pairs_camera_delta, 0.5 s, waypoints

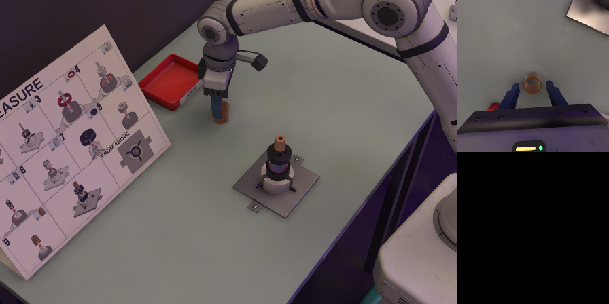R -18 -109 1483, 0 65 76, -21 74 -63, 55. Base. Camera 1108, 0 -65 -76

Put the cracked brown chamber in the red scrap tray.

position x=+0 y=+12 z=+14 rotation rx=+0.1 ry=-0.1 rz=+0.0
